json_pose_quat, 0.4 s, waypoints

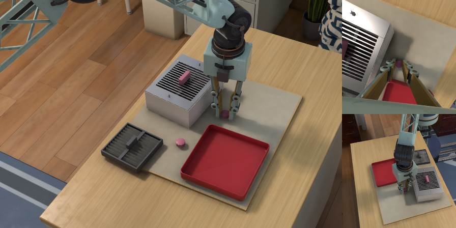R 883 -442 838, 0 0 -100, 22 -98 0, 26. Camera -131 -905 2001, 58 37 -73, 50 -86 -5
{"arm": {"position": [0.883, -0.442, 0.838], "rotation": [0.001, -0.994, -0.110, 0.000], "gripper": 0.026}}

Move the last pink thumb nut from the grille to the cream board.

{"arm": {"rotation": [0.000, -0.994, -0.111, 0.000], "gripper": 0.042}}
